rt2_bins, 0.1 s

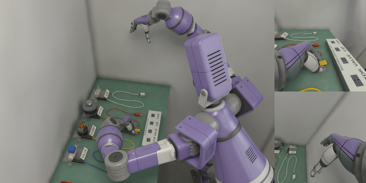R 607 -58 441, 12 -2 -99, 99 5 12, 96, tips 15 -12 123, 21 106 124, 4 106 125, -13 107 122. L 432 159 14, -43 -38 -82, -67 74 1, 11, tips 16 -27 125, 15 -63 126, 6 -44 74, -10 -40 66. Base. Camera -248 847 1208, 51 -52 -68, -72 -69 0

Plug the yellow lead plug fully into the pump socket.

0 128 128 128 128 128 128 0 128 128 128 128 128 128 128 128 128 128 128 128 128 128 128 128 128 128 255 128 127 128 128 129 128 128 128 128 128 128 128 128 128 128
